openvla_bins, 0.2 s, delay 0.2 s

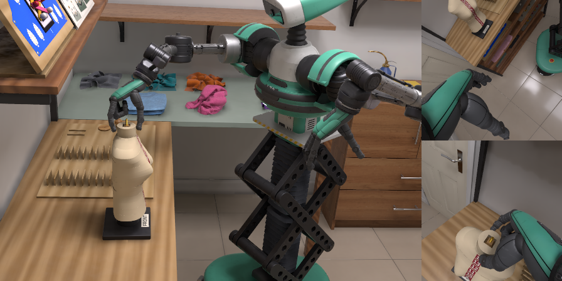R -237 -40 1472, 5 100 8, -95 7 -31, 36, tips 16 12 124, 16 81 126, 6 45 63, -10 43 56, -22 42 51. L 305 43 1283, 29 91 31, 92 -17 -35, 96, tips 15 12 123, 21 -106 124, 4 -106 125, -13 -107 122, -28 -104 102. Base. Camera 910, 6 -91 -41

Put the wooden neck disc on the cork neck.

128 128 128 128 128 128 123 128 128 128 128 128 128 128 128 132 128 126 128 128 128 130 128 128 128 128 128 128 255 128 128 128 128 128 128 128 128 128 128 128 128 128 128 128 128 128 128
